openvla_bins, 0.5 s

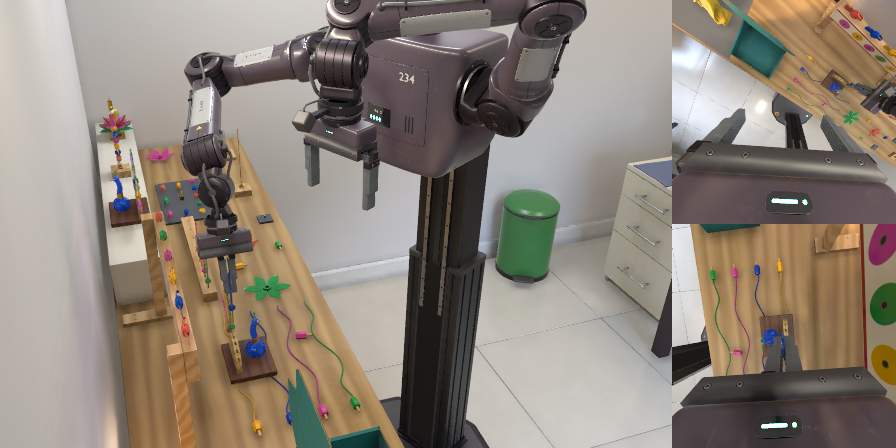R -224 133 1505, 11 98 19, -95 15 -26, 4. L 7 -56 1145, 0 87 50, -73 -34 59, 110. Base. Camera 1083, 0 -87 -50

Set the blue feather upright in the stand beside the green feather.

127 147 138 128 128 128 0 128 128 128 128 128 128 255 128 128 128
